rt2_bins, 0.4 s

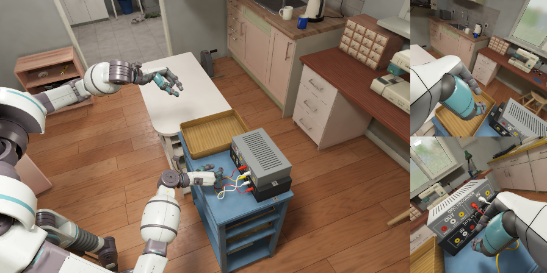R 703 60 115, 67 57 -48, 66 -75 1, 9, tips 22 37 153, 24 79 155, 9 54 93. L 630 290 439, 56 -47 -68, -64 -77 0, 9, tips 21 -38 153, 23 -79 155, 9 -55 93. Base. Camera 455 -670 1113, 20 68 -71, 93 -35 -7

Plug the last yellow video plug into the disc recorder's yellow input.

0 104 149 110 123 133 184 236 128 128 128 128 128 128 128 128 128 128 128 128 128 128 128 235 128 128 128 128 128 128 128 128 128 128 128 128
